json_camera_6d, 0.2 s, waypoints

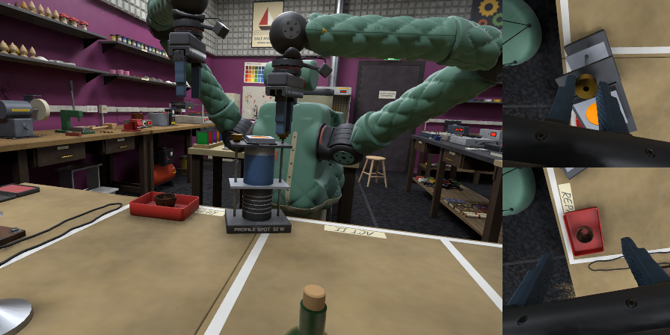R -147 -177 704, -4 98 19, -17 19 -97, 80. L 75 -89 698, -4 98 20, -48 15 -86, 25. Base. Camera 280, 4 -98 -19
{"right": {"position": [-0.147, -0.177, 0.704], "rotation": [0.984, 0.068, -0.162, -0.172, 0.185, -0.968], "gripper": 0.080}, "left": {"position": [0.075, -0.089, 0.698], "rotation": [0.877, 0.129, -0.464, -0.479, 0.154, -0.864], "gripper": 0.025}, "base": [0.000, 0.000, 0.000]}

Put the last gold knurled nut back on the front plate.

{"right": {"position": [-0.147, -0.177, 0.704], "rotation": [0.985, 0.067, -0.162, -0.172, 0.185, -0.968], "gripper": 0.080}, "left": {"position": [0.075, -0.084, 0.698], "rotation": [0.877, 0.129, -0.463, -0.479, 0.153, -0.864], "gripper": 0.019}, "base": [0.000, 0.000, 0.000]}
